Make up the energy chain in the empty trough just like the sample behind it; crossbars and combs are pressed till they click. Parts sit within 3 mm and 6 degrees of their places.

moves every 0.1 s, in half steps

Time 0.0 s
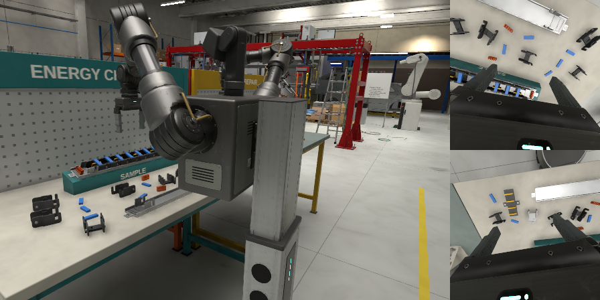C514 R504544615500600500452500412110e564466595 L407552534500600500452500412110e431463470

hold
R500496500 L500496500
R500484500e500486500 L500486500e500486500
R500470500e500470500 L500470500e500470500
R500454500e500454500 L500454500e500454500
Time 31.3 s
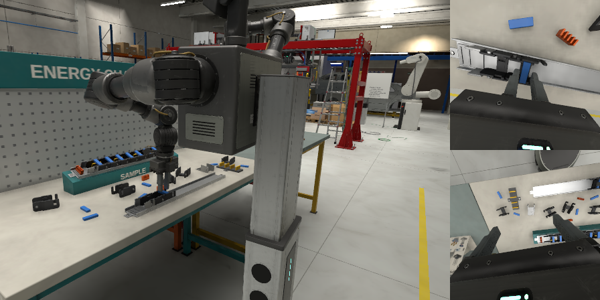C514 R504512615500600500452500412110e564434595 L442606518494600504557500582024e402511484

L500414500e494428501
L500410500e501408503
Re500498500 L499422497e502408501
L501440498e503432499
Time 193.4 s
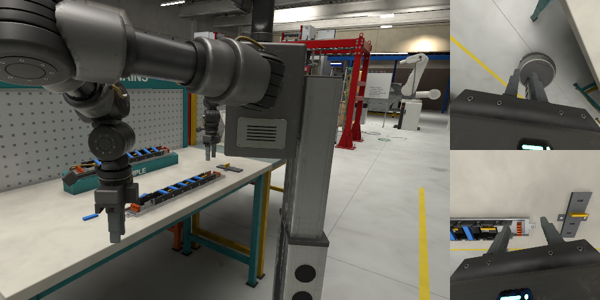C514 R487599609500600500538500592062e538504621 L443586392500600500495500600022e441489338

R577522598500522500500e587508479
R576522597500522500500e572510479
R575522595503520499500e554510482
R565524584502516501500e543506484
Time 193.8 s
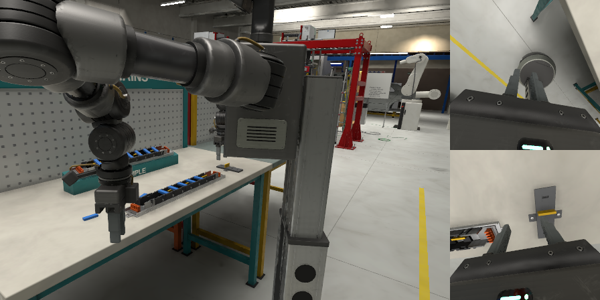C514 R502603628500600500551500586062e553505617 L443586392499600500495500600022e441489338

R553528569502512501500
R538532548500510500500
R523530531
R510520514503504499500
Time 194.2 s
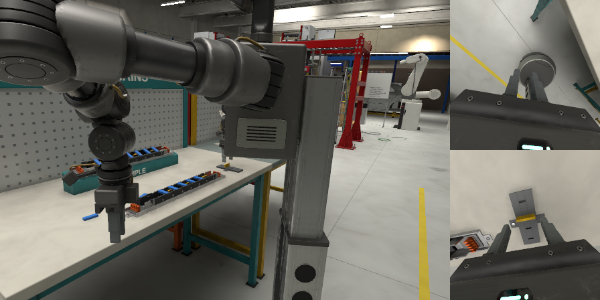C514 R508609637500600499556501583062e555506616 L443586392500600500495500600022e441489338

hold
hold
R500498500500500500500
R500500500
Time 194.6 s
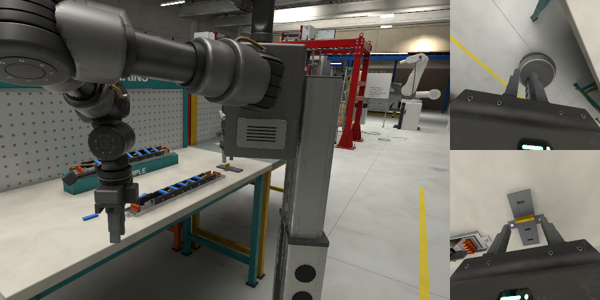C514 R509609637500600500556500583062e555506616 L443586392500600500495500600022e441489338

hold
R498508499
R498520499
R498530499
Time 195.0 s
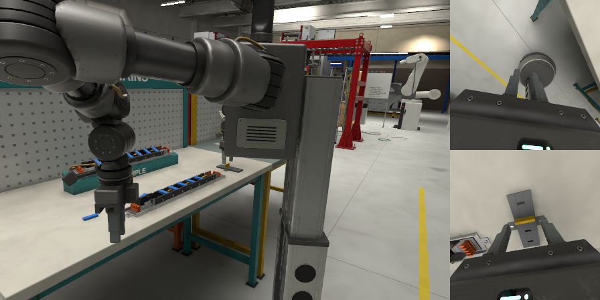C514 R508611637500600500556500583062e554506617 L443586392500600500495500600022e441489338

R499530502
R500524500
R500516500
R501510498
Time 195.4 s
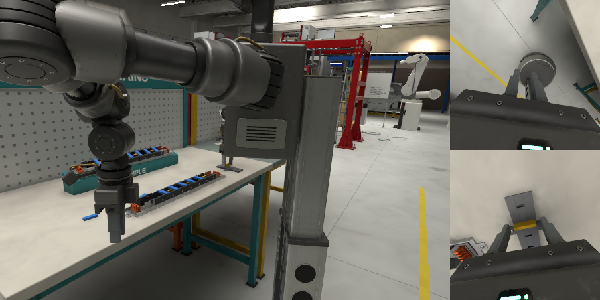C514 R508616637500600500556500583062e551507618 L443586392500600500495500600022e441489338

R500504500e504508498
Re504506498
hold
R500500500500500500472
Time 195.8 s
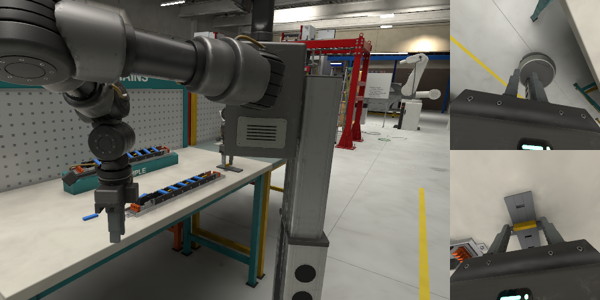C514 R508616637500600500556500583062e551508617 L443586392499600500495500600022e441489339

hold
hold
hold
hold
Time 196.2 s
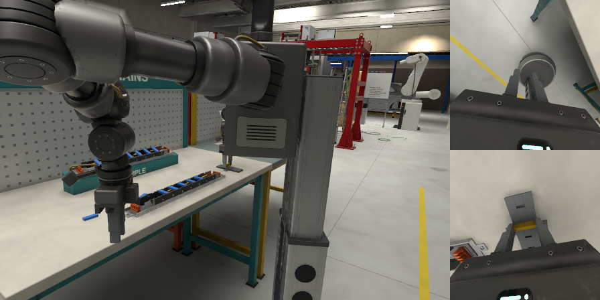C514 R508616637500600500556500583043e551508617 L443586392500600500495500600022e441489339

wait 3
R500476500
R496452495
R482430479
R465430459e508490498
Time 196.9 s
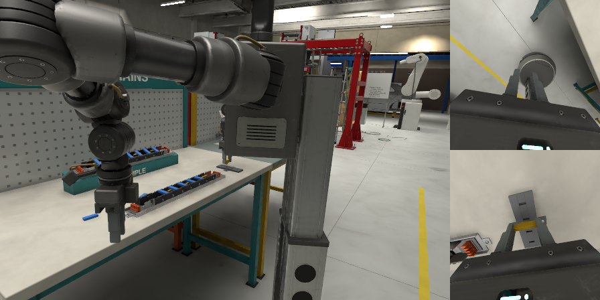C514 R507609636500600500556500583043e554506616 L443586392500600500495500600022e441489339

R442444435e488500504
R427468421
R419488411
R421498408
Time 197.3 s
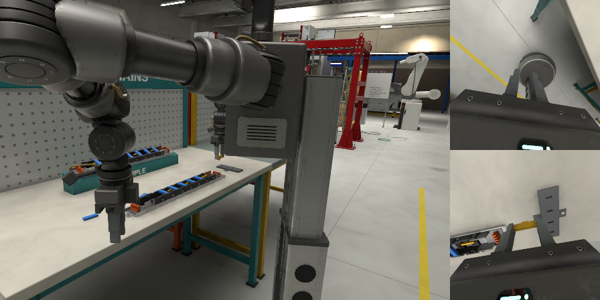C514 R495601622500600501556499583043e549505618 L443586392499600500495500600022e441489339

R423498404
R424498403
R427498402
R430500401
